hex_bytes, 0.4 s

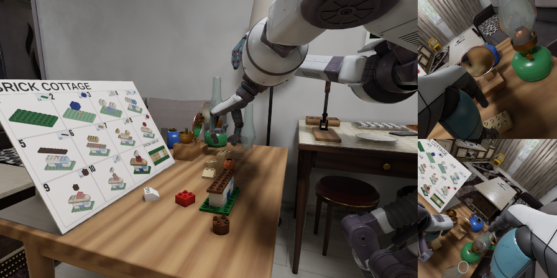R 176 -71 978, 0 100 0, -100 0 8, 119, tips 21 -14 152, 30 130 154, 6 130 155. L 59 198 845, 0 100 0, 93 0 -38, 28, tips 21 -25 153, 22 -92 154, 9 -54 93. Camera 1024, 0 23 97, 100 -1 0

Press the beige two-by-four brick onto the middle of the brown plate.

7FE8008008008008000008008008008008008008008008007EF7F889D800800800C858007E07FE800822802800800800
